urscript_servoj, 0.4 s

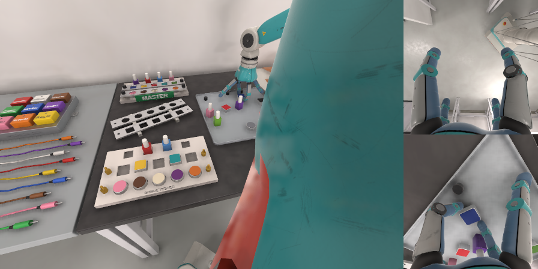R joints -3 71 -22 68 -100 59 30, 266 -671 20, 1 0 -100, -68 73 -1, 40, tips 0 -27 123, 92 0 112, 0 27 123, -96 0 108. L joints 92 99 -61 105 -64 111 -57, 349 442 527, 0 0 -100, 0 -100 0, 126, tips 0 73 123, 73 0 123, 0 -73 123, -73 0 123. Torso joints 500. Base. Head -60 45. Camera 117 -70 376, 35 -61 -71, -87 -50 0
servoj([-0.0589, 1.2356, -0.3830, 1.1940, -1.7391, 1.0295, 0.5237]) # right
rq_move(173) # right
set_thumb([0.000, -0.027, 0.123]) # right
set_index([0.092, 0.000, 0.112]) # right
set_middle([0.000, 0.027, 0.123]) # right
set_ring([-0.096, 0.000, 0.108]) # right
servoj([1.6121, 1.7264, -1.0585, 1.8266, -1.1234, 1.9455, -0.9970]) # left
rq_move(0) # left
set_thumb([0.000, 0.073, 0.123]) # left
set_index([0.073, 0.000, 0.123]) # left
set_middle([0.000, -0.073, 0.123]) # left
set_ring([-0.073, 0.000, 0.123]) # left
set_torso([0.500])
set_base([0.000, 0.000, 0.0000])
set_head([-1.0469, 0.7839])

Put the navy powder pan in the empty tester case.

servoj([-0.0553, 1.2324, -0.3851, 1.1892, -1.7408, 1.0294, 0.5223]) # right
rq_move(187) # right
set_thumb([0.000, -0.021, 0.123]) # right
set_index([0.095, 0.000, 0.109]) # right
set_middle([0.000, 0.022, 0.123]) # right
set_base([0.000, 0.000, 0.0002])
